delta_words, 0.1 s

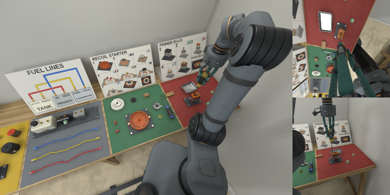R 325 531 461, 0 100 0, 98 0 -22, 31. Camera 772, 0 84 54, 100 0 0

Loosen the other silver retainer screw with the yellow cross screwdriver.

R down 2 near 1 ccw 31 close 16
